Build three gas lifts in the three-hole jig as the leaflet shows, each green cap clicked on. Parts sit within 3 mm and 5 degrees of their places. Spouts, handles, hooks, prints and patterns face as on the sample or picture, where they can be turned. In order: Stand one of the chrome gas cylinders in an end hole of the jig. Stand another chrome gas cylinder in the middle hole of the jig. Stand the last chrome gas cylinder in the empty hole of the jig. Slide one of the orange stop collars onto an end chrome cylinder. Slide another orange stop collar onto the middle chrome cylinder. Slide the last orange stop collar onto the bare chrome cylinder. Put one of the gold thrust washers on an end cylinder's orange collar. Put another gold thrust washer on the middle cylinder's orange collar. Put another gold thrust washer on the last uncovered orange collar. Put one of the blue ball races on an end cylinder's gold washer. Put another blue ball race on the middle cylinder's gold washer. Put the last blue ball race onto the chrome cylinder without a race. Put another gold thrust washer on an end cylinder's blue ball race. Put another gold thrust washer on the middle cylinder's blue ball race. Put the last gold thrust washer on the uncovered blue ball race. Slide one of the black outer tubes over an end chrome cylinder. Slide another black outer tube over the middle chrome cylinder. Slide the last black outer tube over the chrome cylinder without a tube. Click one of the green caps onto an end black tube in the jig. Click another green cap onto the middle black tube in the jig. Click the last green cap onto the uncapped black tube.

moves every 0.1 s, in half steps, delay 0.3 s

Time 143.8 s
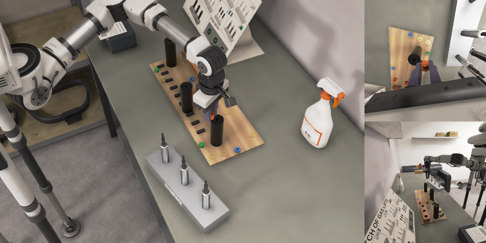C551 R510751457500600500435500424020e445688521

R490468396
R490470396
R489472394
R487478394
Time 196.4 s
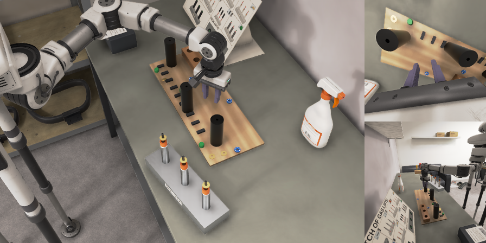C551 R516771498499600500414499551032e434710535

R546570549
R529562530
R513546514
R505524503
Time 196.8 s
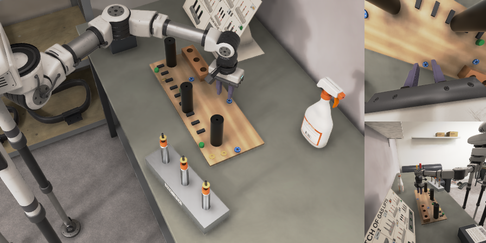C551 R527785512499600500414499551032e440718530

hold
hold
hold
hold
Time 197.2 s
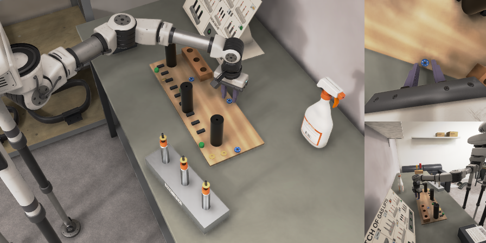C551 R530793515500600500414500551032e441721529

hold
hold
R502512500
R502522500
R500520500
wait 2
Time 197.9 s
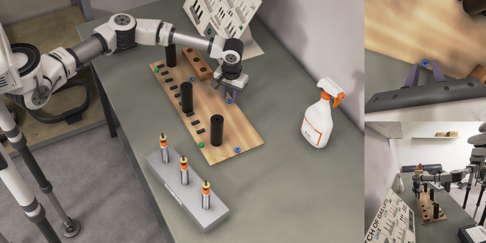C551 R530794515500600500414500551032e442722528

hold
hold
R500500500500500500484
hold
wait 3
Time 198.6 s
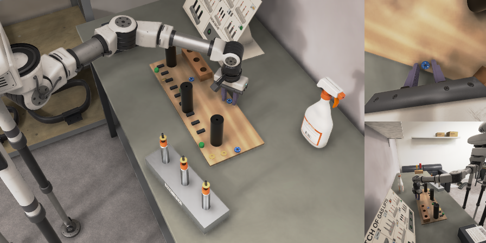C551 R530796515500600500414500551032e441723528

hold
R500496500500500500495
R500482498
R499462494
R495438479
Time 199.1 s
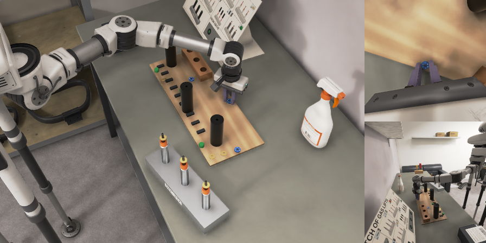C551 R530796515500600500414500551020e441722528

R491420461
R485418442
R482424428
R480432416e505472495
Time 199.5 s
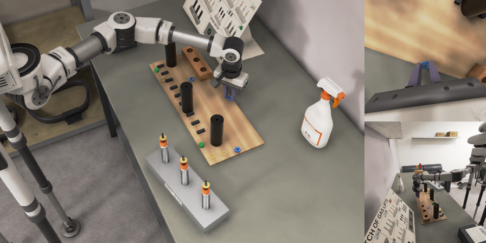C551 R529786512500600500414500551020e441716530

R479438412
R478444409
R479446404
R477452403
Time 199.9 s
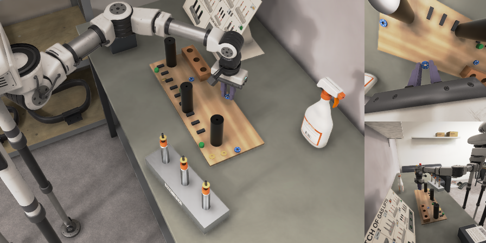C551 R525770496500600501414500551020e441709529

R477456403
R477456403
R476460401
R478460400
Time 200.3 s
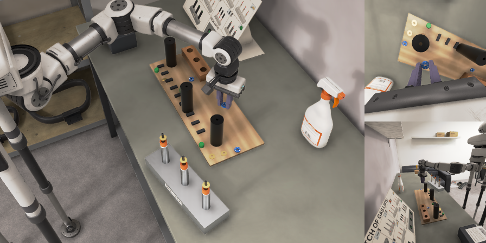C551 R521759476500600501414500551020e445703524

R476462401
R476464401
R476466399
R477468396
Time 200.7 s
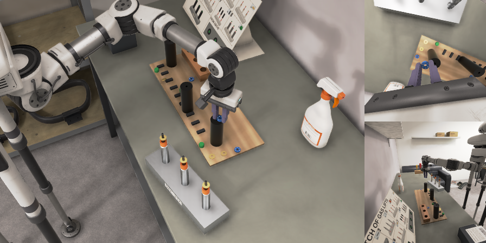C551 R516750454500600500414500551020e452698516

R475468397
R475472397
R475478397
R478490400
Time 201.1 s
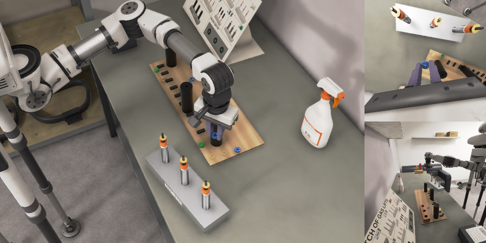C551 R511743432500600500414500551020e459693503

R480502410
R487518439
R494528471500498498500
R498522490
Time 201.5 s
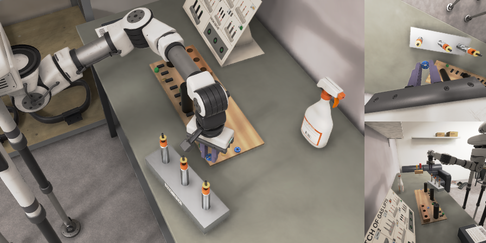C551 R506739411500600500414499551020e464691489

hold
hold
hold
hold
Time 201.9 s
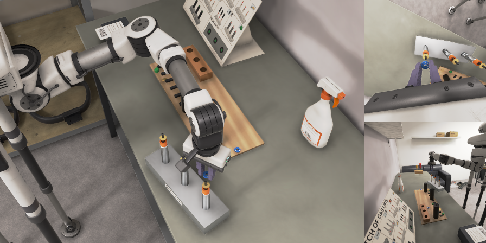C551 R504744404500600500414500550020e465692486

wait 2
R498518502
R497534503
R497540503
R498536500
R500532500
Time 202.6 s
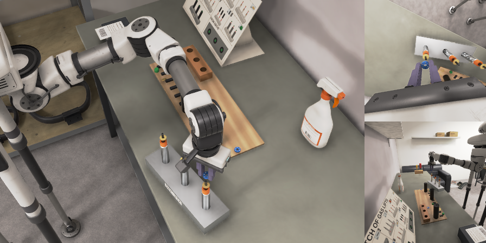C551 R504746405500600500414500551020e466694487

R500528500
R500522500
R500516500
R500508500
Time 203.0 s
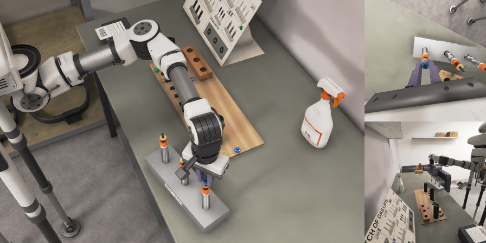C551 R504753405500600500414500551020e466697487

hold
R500502500
hold
R500502500500502500512
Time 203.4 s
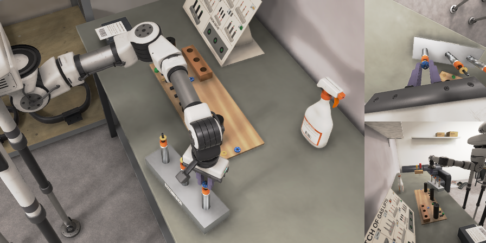C551 R504756405500600500414500551020e466698487

hold
hold
hold
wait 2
R500496500
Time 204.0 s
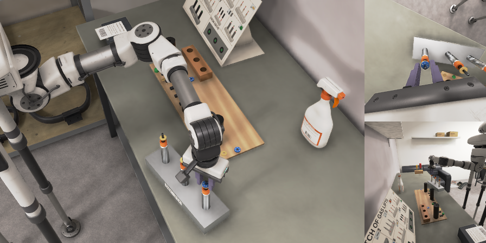C551 R504756405500600500414500551032e466698487

R500480500
R501464506
R503454532
R503454561500502500500
R505468589500506502500
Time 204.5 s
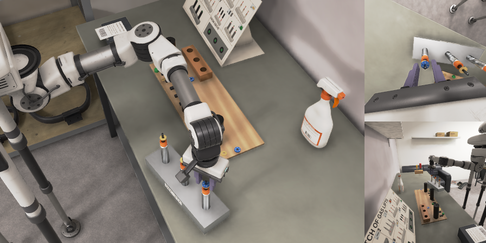C551 R504754405500600500414500551032e466696488

R506488605500512502500
R506506611500514500500
R504514612500516500500
R504518612500516502500
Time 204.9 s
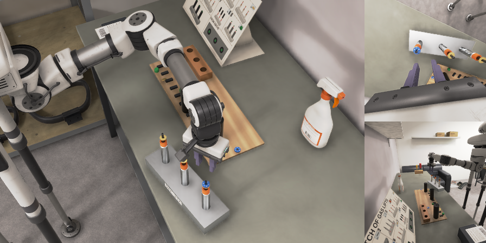C551 R505746419500600500416500554032e460694501

R504520612500516502500
R501520610500516500500
R501520610500516500500
R501520610500516500500
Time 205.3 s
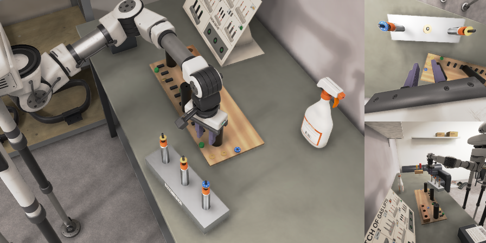C551 R506749443500600500423500563032e450697518

R500522611500516500500
R500522611500516500500
R500520611502516502500
R497520609502516502500
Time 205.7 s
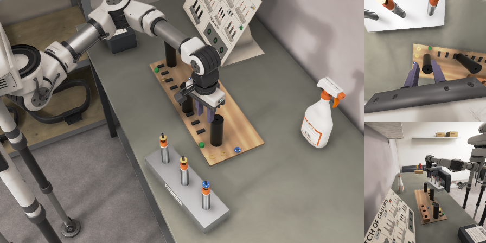C551 R506753467500600499431501572032e438701531

R495522610500516500500
R493526610500516500500
R491528608500516500500
R488532607500516500500
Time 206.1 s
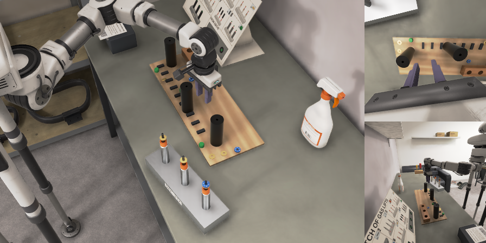C551 R506757488500600500439500579032e429703537

R488536607502516500500
R486540603502514500500
R483546600500514500500
R479556593500512500500e465538516
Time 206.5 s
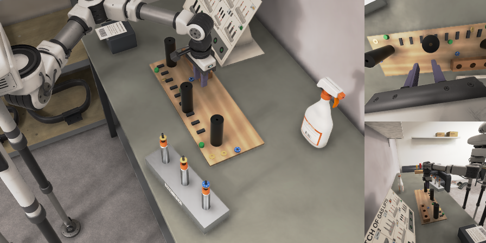C551 R503764515500600499450500587032e416709545

R478566585500510500500
R480578568
R484582550
R490572529
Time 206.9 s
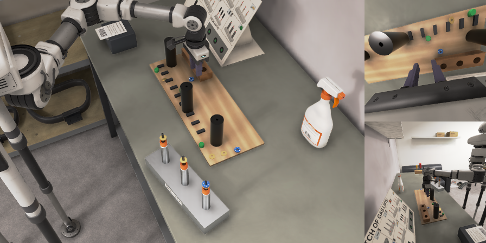C551 R499775535500600500459500591032e408716548

R496552511
R498526502
R500508500
R500500500
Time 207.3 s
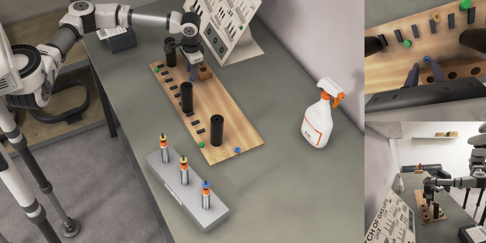C551 R496791545500600499460500592032e406723548

hold
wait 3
R498510500
R498520500
R498518500
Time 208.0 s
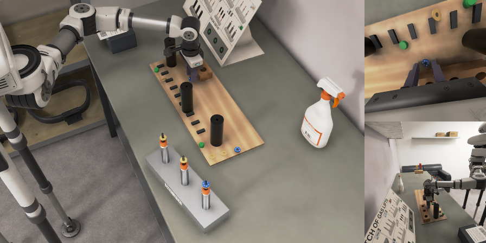C551 R496793545500600500460500592032e406723548

hold
hold
hold
hold
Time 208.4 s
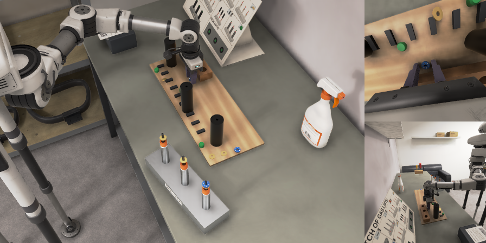C551 R496796545500600500460500592032e406725548

R500500500500502500484
hold
hold
hold
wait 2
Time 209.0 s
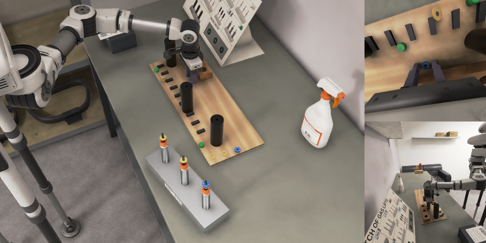C551 R496796545500600500461500592031e406725548

R500496500
R500482500500500500494
R500464498
R500436492
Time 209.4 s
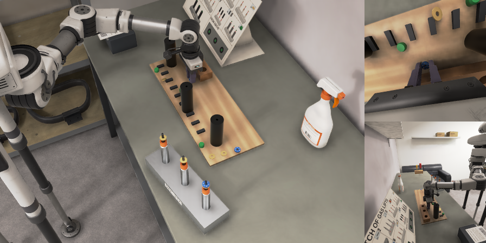C551 R496796545500600500461500592020e406725548

R500414482
R498406464
R497410447
R495420431
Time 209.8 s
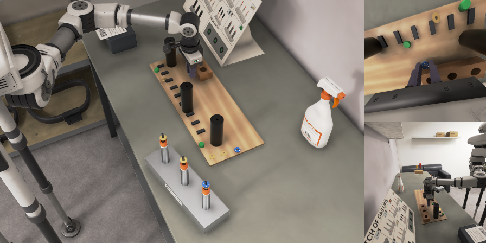C551 R496786544500600500461500592020e405721548

R495432419
R493444411e513478495
R494454405
R494464399
